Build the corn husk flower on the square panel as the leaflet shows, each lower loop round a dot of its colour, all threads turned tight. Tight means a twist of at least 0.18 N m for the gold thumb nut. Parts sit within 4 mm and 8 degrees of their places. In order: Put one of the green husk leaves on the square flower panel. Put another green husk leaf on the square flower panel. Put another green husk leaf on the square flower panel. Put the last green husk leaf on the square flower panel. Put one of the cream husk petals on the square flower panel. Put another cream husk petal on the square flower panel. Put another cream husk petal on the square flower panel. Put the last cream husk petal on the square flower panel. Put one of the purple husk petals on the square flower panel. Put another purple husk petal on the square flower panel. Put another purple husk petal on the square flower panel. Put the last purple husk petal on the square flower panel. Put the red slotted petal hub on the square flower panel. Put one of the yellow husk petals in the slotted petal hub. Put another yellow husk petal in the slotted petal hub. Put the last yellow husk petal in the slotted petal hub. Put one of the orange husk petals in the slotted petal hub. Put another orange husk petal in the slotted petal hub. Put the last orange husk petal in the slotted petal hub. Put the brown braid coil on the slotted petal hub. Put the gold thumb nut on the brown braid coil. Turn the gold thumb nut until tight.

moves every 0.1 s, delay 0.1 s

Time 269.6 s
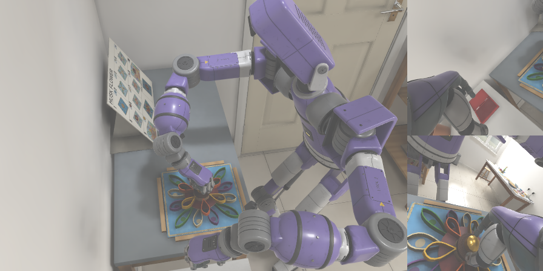C547 R496759429501600499592499460021t515522624i515572626m507543573r490540564e483693505 L499721347499600499600501492040t515492624i515415625m506457574r490459566e596687344

Rt500504500i500501500
Rt500499500i499500500
Rt501505499i501495499m500500499r500500499
Rt501510497i502488497m500500497r500500497
R500500500500501500500t501514497i502486497
R500500500500508500500m500500497r500500497
R500500500500518500500t501513497i501486497m500500497r500500497
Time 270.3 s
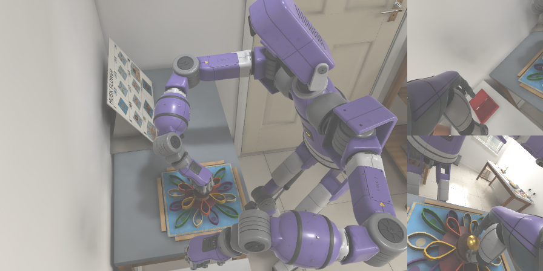C547 R496759429501600499592499461014t515527624i516568625m507544572r490540563e483693505 L499721347499600499600501492040t515492624i515415625m506457574r490459566e596687344

R500500501500529500500m500500497
R500501501500537500500t502509498i501491498m500500497r500500497
R500501500500540500500t503507498i501493498m500500497r500501497e501479525
R499500500500540500500t503509498i501492498m500500497
R500500500500532500500t503511497i501490497m500500497r500501498
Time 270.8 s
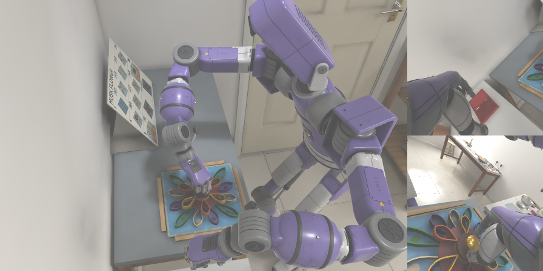C547 R496759429500600500558500418015t514526624i515567625m507544568r490541559e483687516 L499721348499600499600501492040t515492624i515415625m506457574r490459566e596686344

R501500500499523500500t502513497i501489497m500500497r500501498
R501500500499512499500t502514497i501488497
Rt502512498i501490498m500501498r500501499
R500500500500501500500t503508499i501495499
Rt503506499i501496499
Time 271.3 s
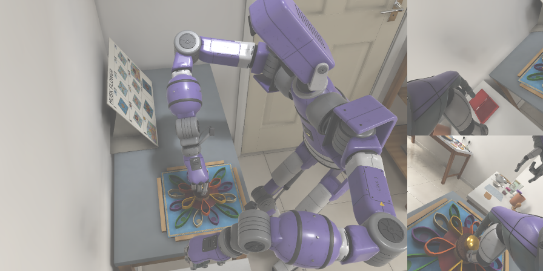C547 R496759429500600499526499403014t514526624i515567625m507544564r490542556e484678518 L499721347499600499600501492040t515492624i515415625m506457574r490459566e596686344

hold
Rt501505499i500496499m500500501
Rt500502500i500499500
R501499500500499500500t500499500i500501500m500500499
R501500500500492500500t500499500i500501500m500500499
R501501501501483500500t500498500i500502500
